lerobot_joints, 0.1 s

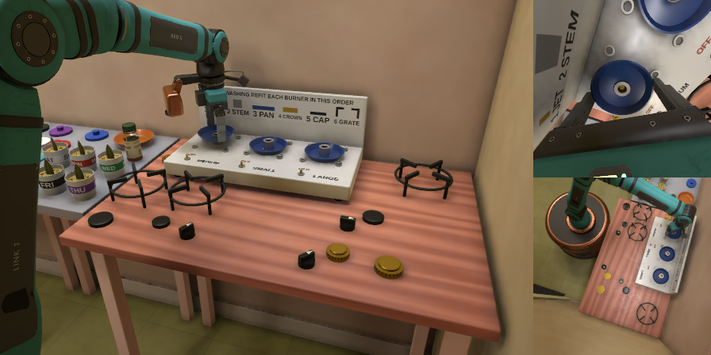R joints -17 16 90 0 73 -133, 779 225 90, 0 0 -100, -49 -87 0, 102. Camera 45 -569 522, 67 56 -48, 63 -77 -2
{"j1.pos": -17.4, "j2.pos": 16.4, "j3.pos": 90.4, "j4.pos": 0.0, "j5.pos": 72.9, "j6.pos": -133.2, "grip.pos": 93}

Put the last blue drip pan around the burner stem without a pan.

{"j1.pos": -17.4, "j2.pos": 16.6, "j3.pos": 91.2, "j4.pos": 0.0, "j5.pos": 71.8, "j6.pos": -133.2, "grip.pos": 90}
